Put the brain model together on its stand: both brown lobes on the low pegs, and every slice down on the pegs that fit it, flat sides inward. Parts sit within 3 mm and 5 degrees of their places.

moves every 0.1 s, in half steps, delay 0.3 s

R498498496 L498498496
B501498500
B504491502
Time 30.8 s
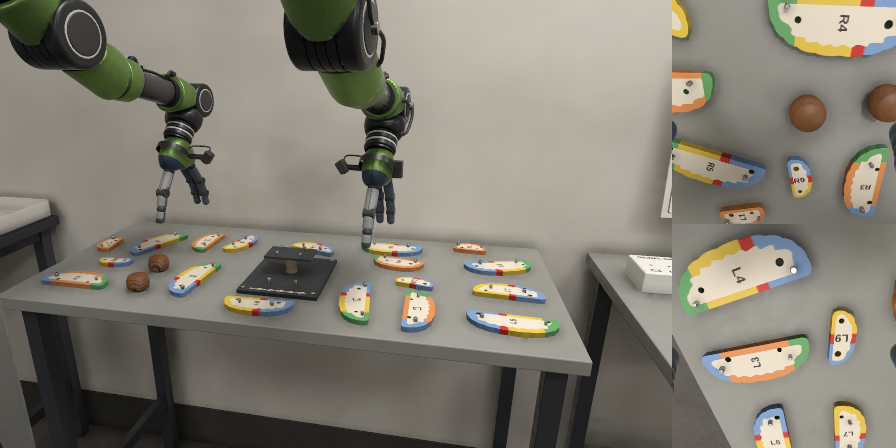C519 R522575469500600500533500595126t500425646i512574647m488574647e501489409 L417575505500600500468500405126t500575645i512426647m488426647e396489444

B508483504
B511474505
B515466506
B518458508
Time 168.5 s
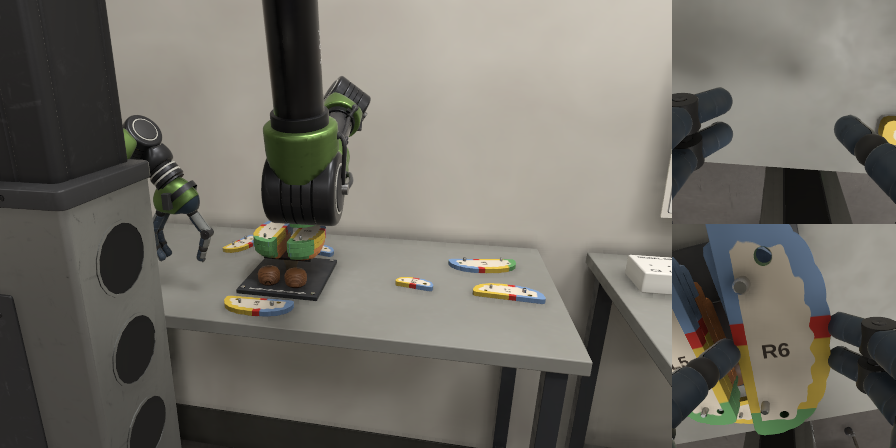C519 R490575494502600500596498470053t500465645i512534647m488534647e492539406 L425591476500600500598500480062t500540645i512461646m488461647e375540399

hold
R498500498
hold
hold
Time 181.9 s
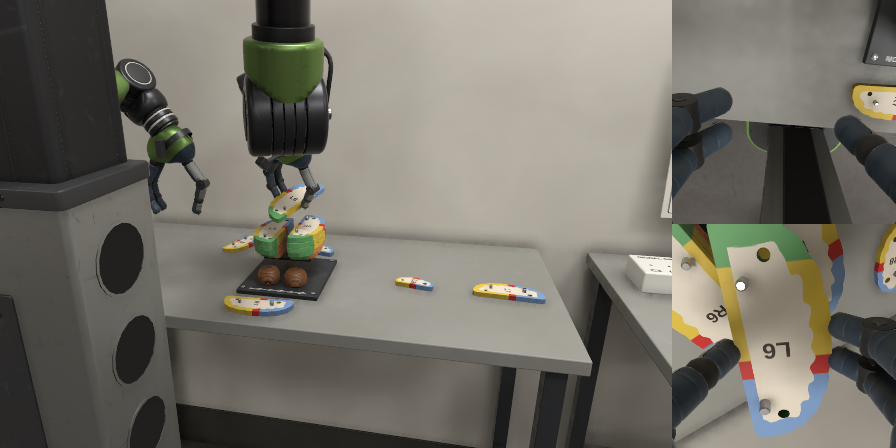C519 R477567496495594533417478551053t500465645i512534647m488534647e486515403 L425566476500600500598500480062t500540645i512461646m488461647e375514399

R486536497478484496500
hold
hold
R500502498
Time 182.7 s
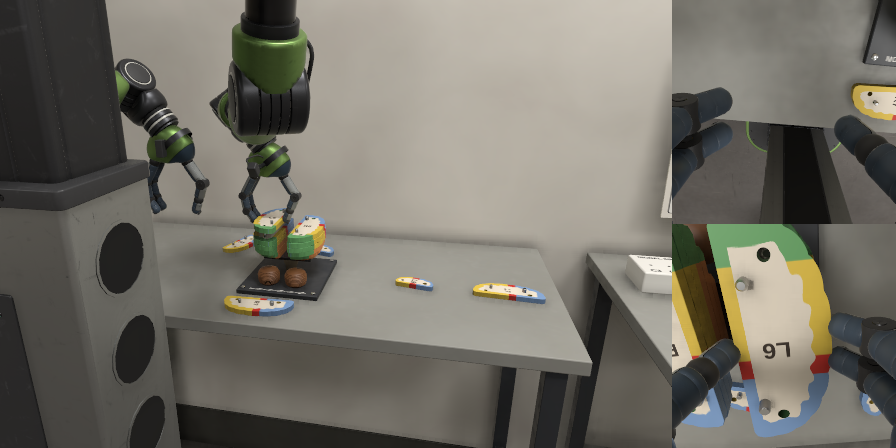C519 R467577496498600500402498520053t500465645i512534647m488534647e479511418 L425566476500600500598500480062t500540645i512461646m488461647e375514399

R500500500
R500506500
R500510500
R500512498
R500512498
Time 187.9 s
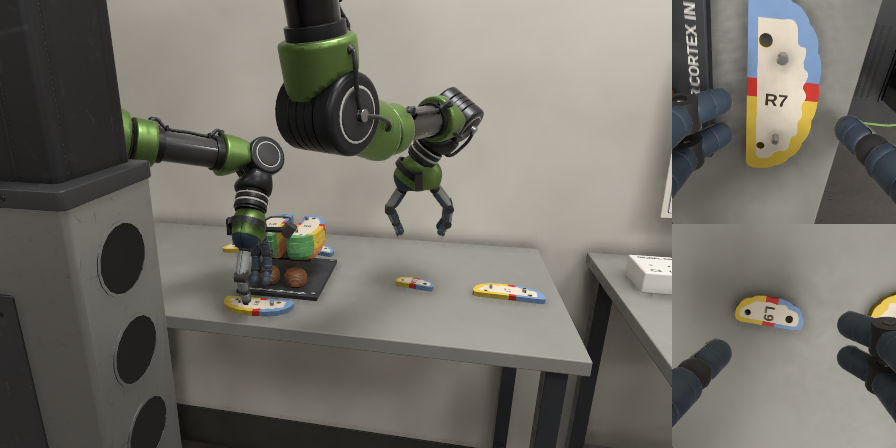C519 R546579479511598514598492482065t500459646i512540647m488540647e499514402 L463599455500600501483501401062t500540645i512461646m488461647e400513425

R590530479493604511500
R590530479495604508500
R590530479498606504500
R590532479498606502500
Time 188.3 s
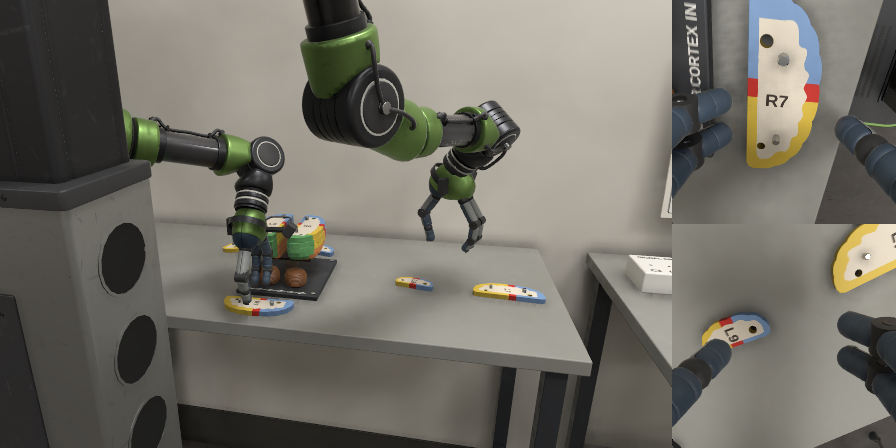C519 R561584476503600502574499432065t500459646i512540647m488540647e507512406 L464599455500600501483501401062t500540645i512461646m488461647e400513425

R590532479498604500500
R590536479500604498500
R578540480500590498500
R557546486500566496500
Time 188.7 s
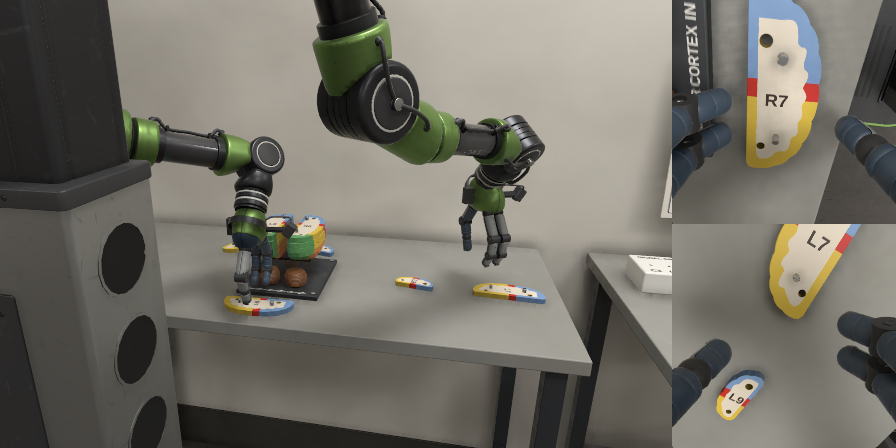C519 R575590473499600499524499403065t500459646i512540647m488540647e512511407 L464599455500600501483501401062t500540645i512461646m488461647e400513425

R533540491500540496500
hold
hold
hold
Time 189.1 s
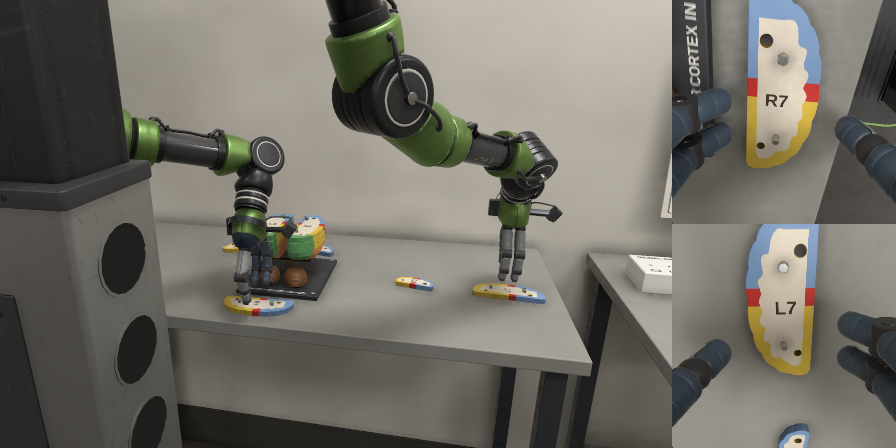C519 R587597470498600499477499403065t500459646i512540647m488540647e517509408 L464599455500600501483501401062t500540645i512461646m488461647e400513425

hold
hold
L498514498
L500528500
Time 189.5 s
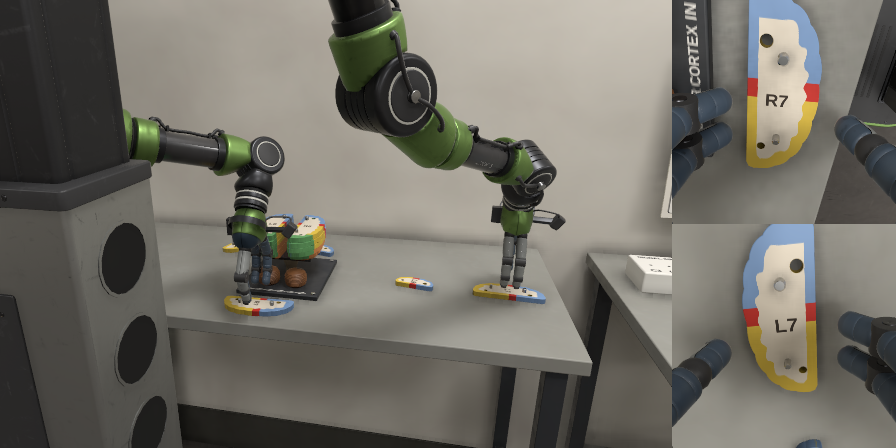C519 R589599470499600499472499404065t500459646i512540647m488540647e518509409 L463599455500600501483501401062t500540645i512461646m488461647e400513425

L500540500
L498542500
L498534498
L498524498t500496500i500504500m500504500
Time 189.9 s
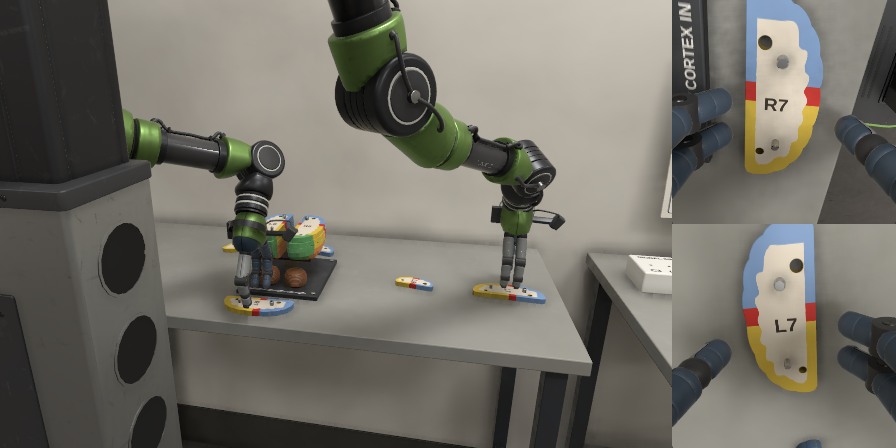C519 R589599470500600499472499404065t500459646i512540647m488540647e518509409 L464602455500600501483501401062t500540645i512461646m488461647e400512426

Lt500495500i500505500m500505500
Lt500495500i500505500m500505500
Lt500495500i500505500m500505500
Lt500495500i500505500m500505500
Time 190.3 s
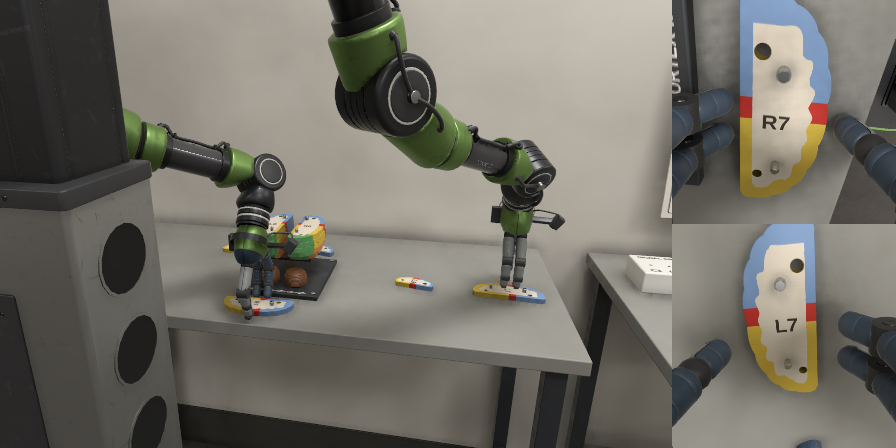C519 R589599470500600499472499404065t500459646i512540647m488540647e518509409 L464607455500600501483501401059t500538645i512463646m488463647e403511428

Lt500495500i500505500m500505500
Lt500498500i500501500m500501500
Lt500493498i500504499m500504499
Lt500487497i500508498m500508498
Lt500486497i500510498m500510498
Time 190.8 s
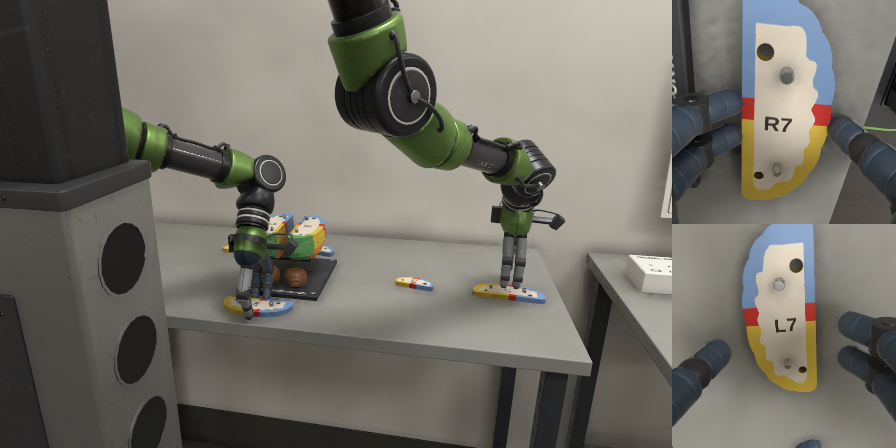C519 R589599470500600499472499404065t500459646i512540647m488540647e518509409 L464607454500600501483501401050t500535646i512468647m488468647e403511428

Lm500511498
Li500510498
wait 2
L498494500
L498480500
L498456500502500498500
L500414500505496492500
L500376504507492487500
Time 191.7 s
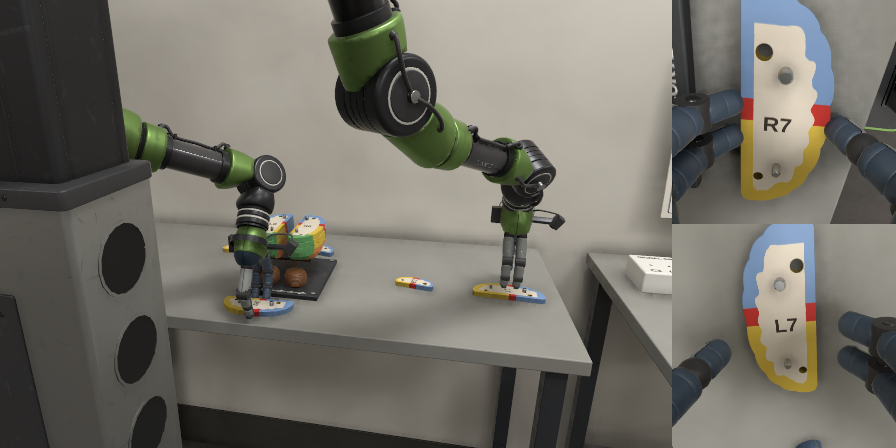C519 R589599470500600499472499404065t500459646i512540647m488540647e518509409 L464607455500600501483501401048t500533645i512468646m488468646e403511428

L505348510507482483500
L510342521507472485500
L523364540503450490500
L536398557496432496500
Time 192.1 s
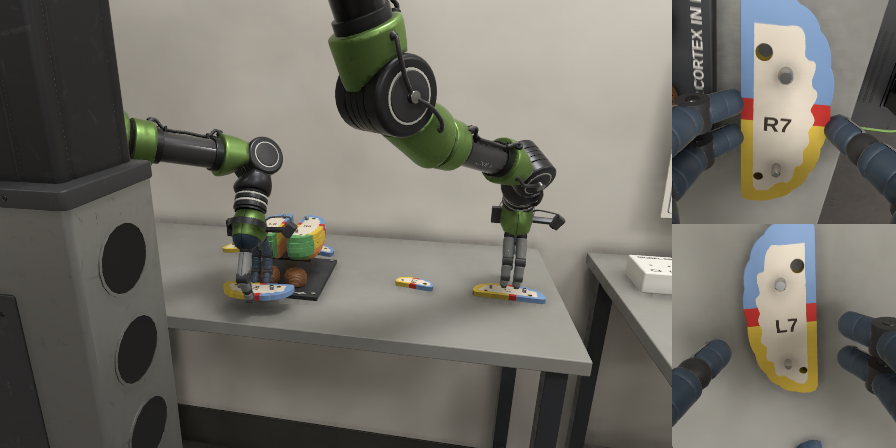C519 R589599470500600499472499404065t500459646i512540647m488540647e518509409 L464597455503600503485503401048t500533645i512468646m488468646e397513424

R500500500 L545438570490416505500
L550468576485408511500
L550486578487406511500
L550494578489404509500
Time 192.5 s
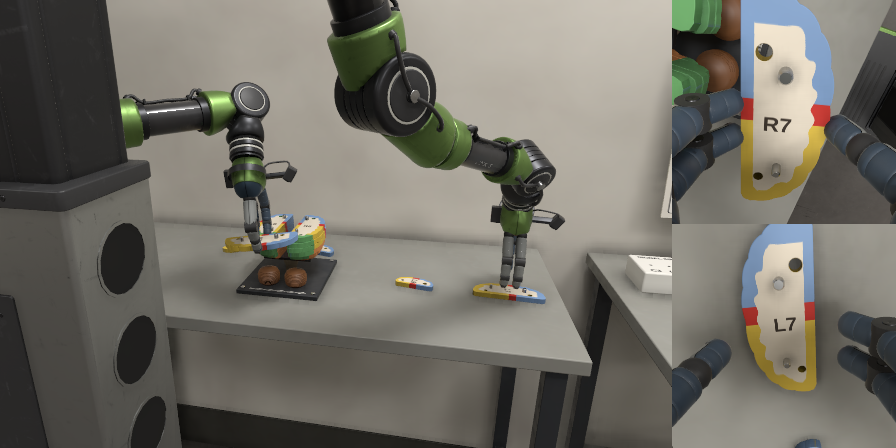C519 R589599470500600499472499404065t500459646i512540647m488540647e518509409 L467575460509599507508506400048t500533645i512468646m488468646e393514421

L548496578494404506500
L550496578498402502500
L550500578500402500500
L548506576502404498500
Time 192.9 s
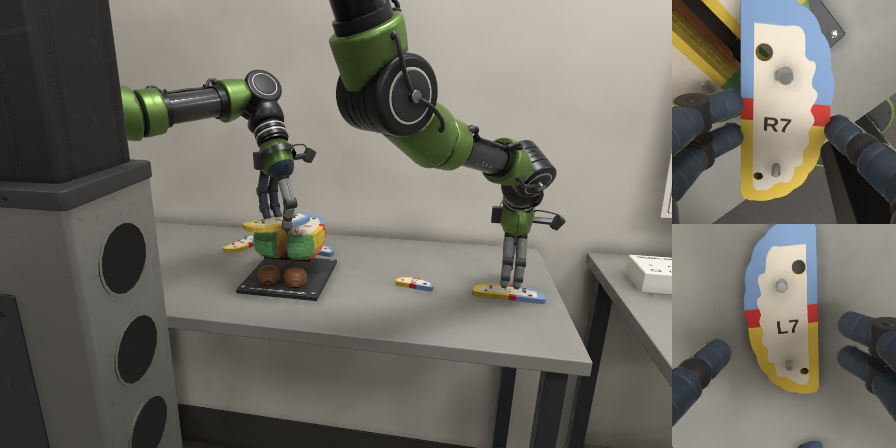C519 R589599470500600499472499404065t500459646i512540647m488540647e518509409 L476571473500600502555501417048t500533645i512468646m488468646e400512429

L539516561502424498500
L527526544502446498500
L514522523502470498500
hold
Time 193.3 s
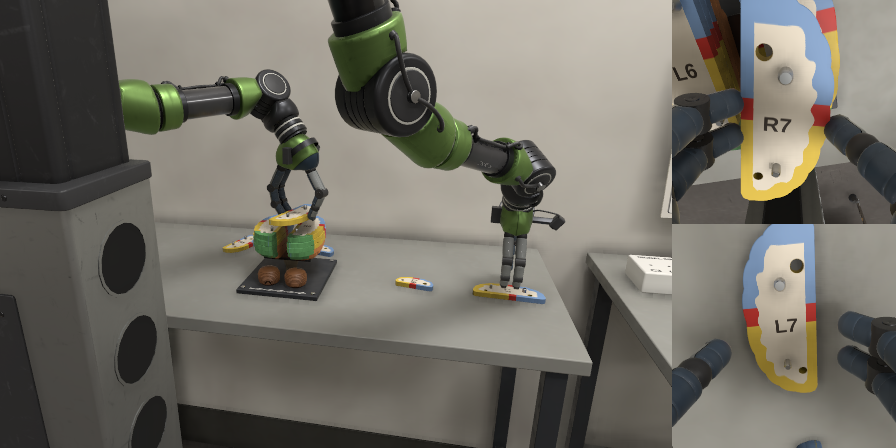C519 R589599470500600499472499404065t500459646i512540647m488540647e518509409 L484571485498600499590502457048t500533645i512468646m488468646e405509435

hold
hold
L498500498502500500500
hold
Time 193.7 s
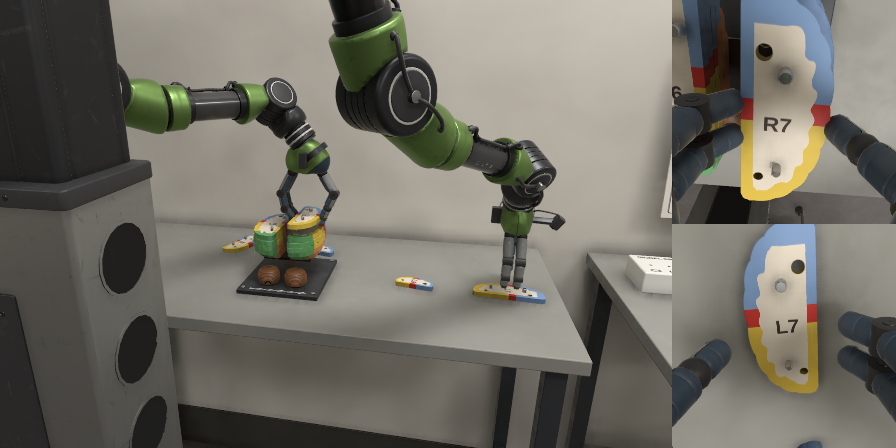C519 R589599470500600499472499404065t500459646i512540647m488540647e518509409 L488575491499600499598501480048t500533645i512468646m488468646e408508437

hold
L498498500
hold
hold
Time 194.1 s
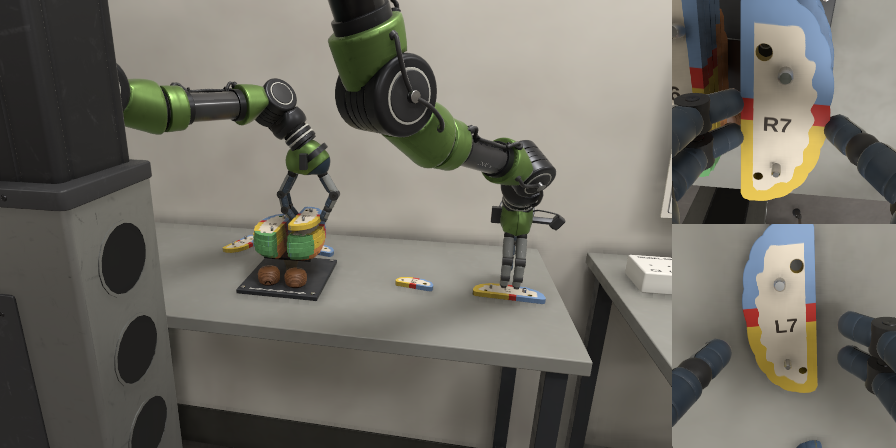C519 R589599470500600499472499404065t500459646i512540647m488540647e518509409 L488575491499600500598501480048t500533645i512468646m488468646e407508437

L496496500
hold
hold
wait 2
L496500500
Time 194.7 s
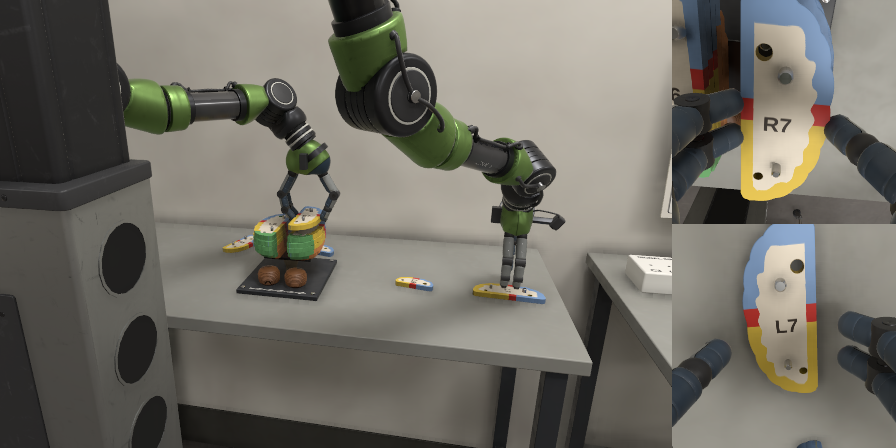C519 R589599470500600499472499404065t500459646i512540647m488540647e518509409 L488575491499600500598501480048t500533645i512468646m488468646e408508437

L496500502502500500500
L498504502
L498508500
L498510498
L498512498
L498512498
L498510500
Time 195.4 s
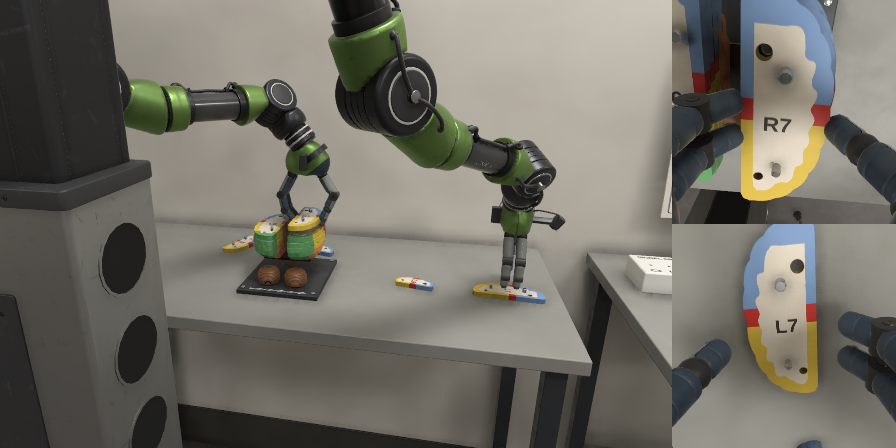C519 R589599470500600499472499404065t500459646i512540647m488540647e518509409 L487576492498600501598502480048t500533645i512468646m488468646e408508437

L496506500
hold
hold
hold
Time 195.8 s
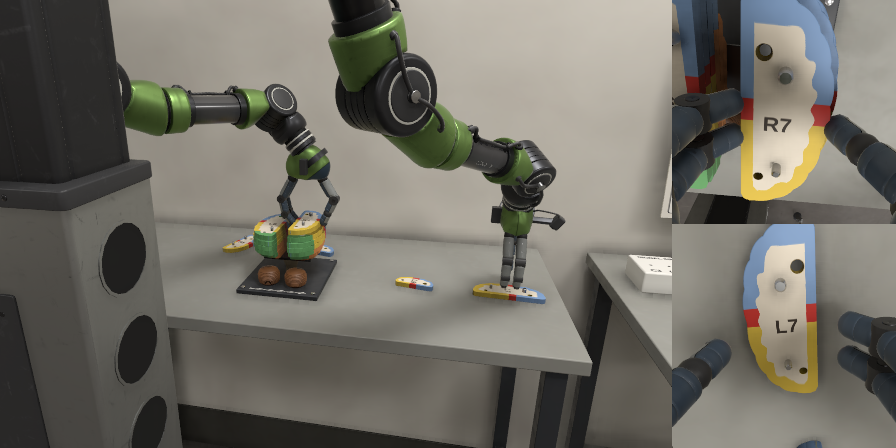C519 R589599470500600499472499404065t500459646i512540647m488540647e518509409 L487578492498600501598502480048t500533645i512468646m488468646e408508437

hold
L498500498
R498506498 Lt500494499i500505499m500505499
R496520500 L498498498t500501500i500500501m500501500
R496532500 Lt500502500i500498500m500498500
R496540500 L498496498t500502500i500497500m500497500
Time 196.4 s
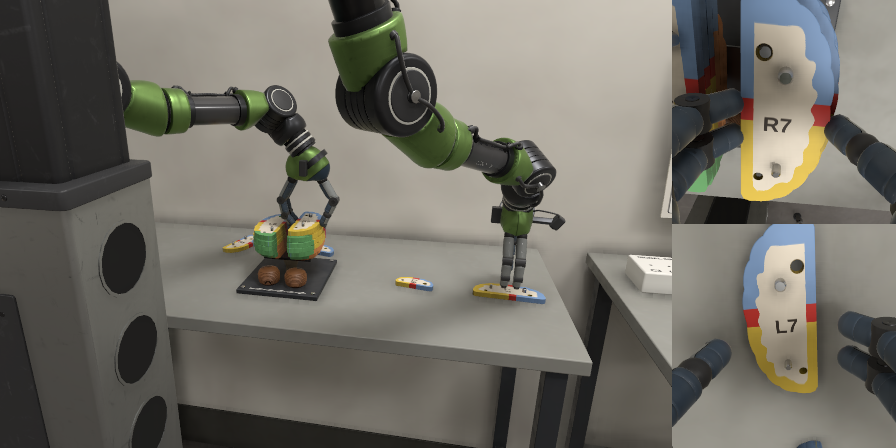C519 R589599470500600499472499404065t500459646i512540647m488540647e518509409 L487578492498600501598502480048t500533645i512468646m488468646e408508437

R498536498t500505500i500495500m500495500 L498488498t500503500i500496500m500496500
R498528498 L498472498t500503500
R498516498t500505500i500495500m500495500 L485450511500502498500i500497500m500497500
R498506498t500505500i500495500m500495500 L465430533500506498500
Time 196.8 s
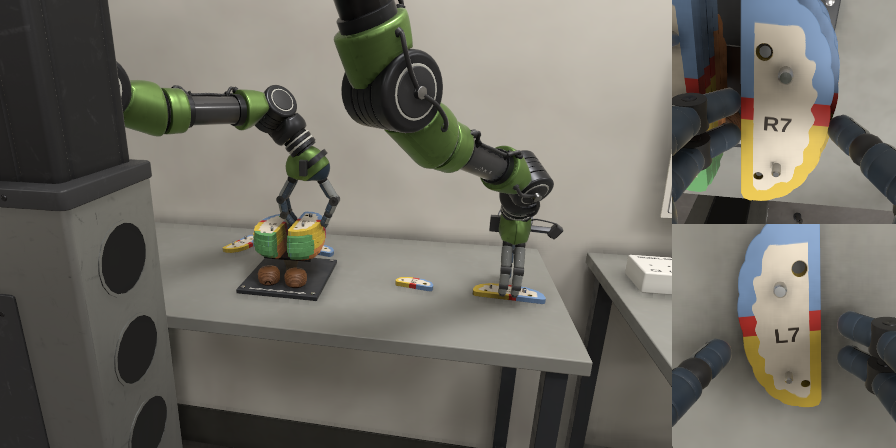C519 R589604470499600499472499404064t500459646i512540647m488540647e520508411 L487578492498600501598502480053t500536645i512466647m488466646e408508437

Rt500505500i500495500m500495500 L439432561500512500500
Rt500505500i500495500m500495500 L415450588498518500500
Rt500501500i500499500m500494500 L400470604498522500500t500501501
Rt500504499i500498499m500497499 L393484614498522500500
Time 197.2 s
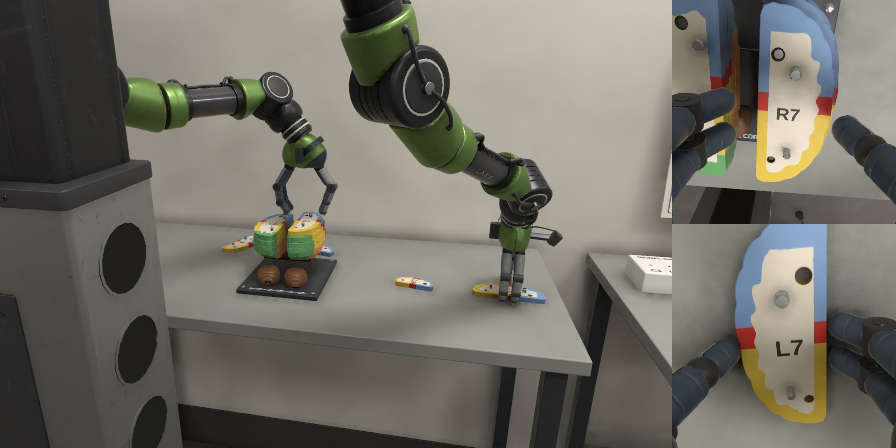C519 R589607470500600499472499404053t500464646i512534647m488534647e522507412 L485570495499600501598501478059t500538645i512463647m488463646e407508437

R496488500t500510498i500494499m500494499 L391492616500522500500
R496472498t500515497i500490498m500491498 L389494616500522500500
R480450502500494500500t500514497i500490498m500490498 L387494614500524500500
R449432508500482500500t500514497i500489498m500489498 L387494614500524500500
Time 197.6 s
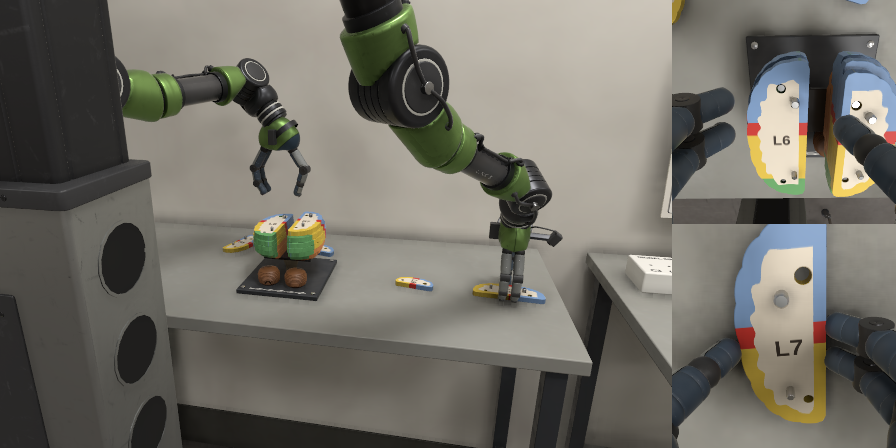C519 R589607470500600499472499404050t500465646i512532646m488532647e522507412 L470565511499600500595501468060t500539646i512462647m488463646e404507444

R408430517500466500500i500488498 L398494600500522500500
R374438524500452500500 L420494578500516500500
R351442529500442500500 L448496550500510500500
R343436530500440500500 L472498526
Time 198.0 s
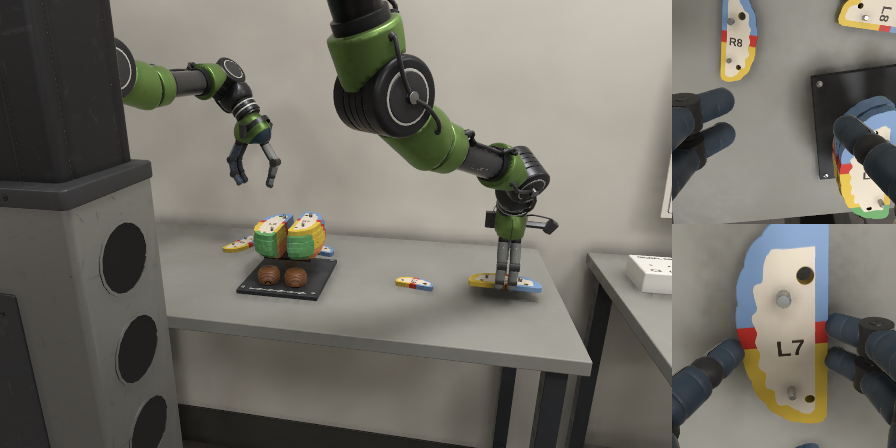C519 R585600471500600499477499403048t500467645i512532646m488532647e517509409 L452565530500600500590500456060t500539646i512462647m488463646e402502457

R343426530500440502500
R347418530500440502500
R347416530500440502500
R347414530500440502500 L498498498500500500500
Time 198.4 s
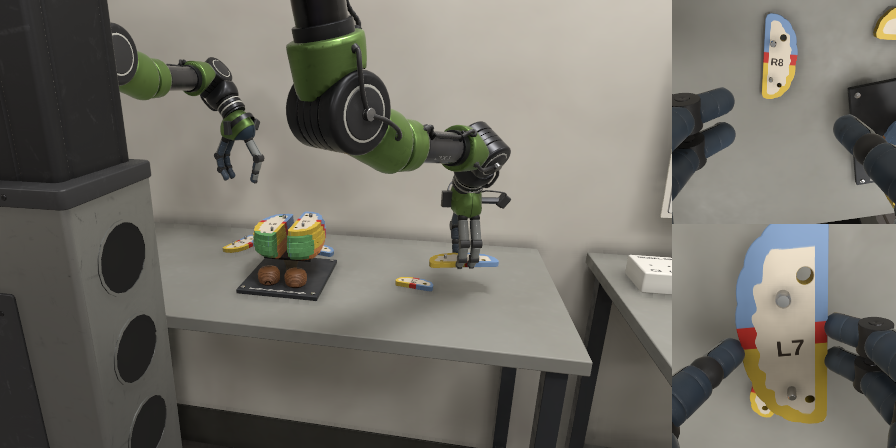C519 R562590476501600499507499400048t500467645i512532646m488532647e503514402 L444565538500600500587500450060t500539646i512462647m488463646e400496466

R347414530500440502500
R347414530500440502500
R347418530500440502500
R345424530500440502500
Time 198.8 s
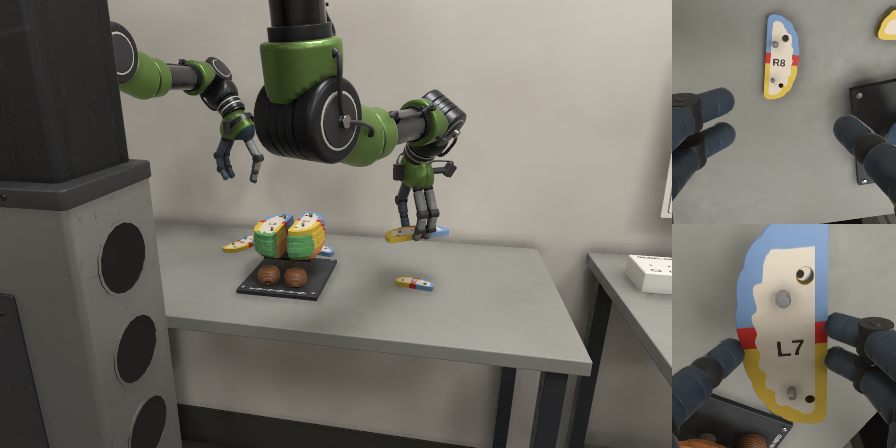C519 R538577481501600499539498408048t500467645i512532646m488532647e494515396 L444565539500600500587500450060t500539646i512462647m488463646e400496467

R341440532500438502500
R335466533500436502500
R331490535500434502500
R327508535500432502500
